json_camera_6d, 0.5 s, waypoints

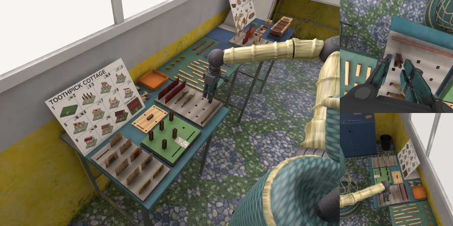R 221 -107 1232, -3 69 73, -61 57 -56, 32. Camera 890, 3 -69 -72
{"arm": {"position": [0.221, -0.107, 1.232], "rotation": [0.796, 0.453, -0.402, -0.605, 0.567, -0.559], "gripper": 0.032}}

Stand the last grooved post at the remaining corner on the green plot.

{"arm": {"position": [0.221, -0.107, 1.234], "rotation": [0.796, 0.455, -0.401, -0.605, 0.566, -0.559], "gripper": 0.000}}
